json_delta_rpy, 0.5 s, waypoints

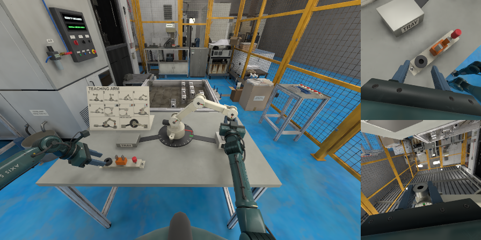R 663 -272 182, 97 -24 4, 24 97 0, 36. L 491 388 63, 34 -41 -85, -77 -64 1, 56. Base. Head 0 36. Camera 116 1 572, 81 0 -59, 0 -100 0

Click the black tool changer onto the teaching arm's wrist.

{"right": {"position": {"x": -2.8, "y": -4.1, "z": -13.4}, "rotation": {"roll": 1.0, "pitch": 0.0, "yaw": -0.5}, "grip": 0.00}, "left": {"position": {"x": 12.6, "y": -16.5, "z": -33.0}, "rotation": {"roll": 0.0, "pitch": 0.5, "yaw": 0.5}}}
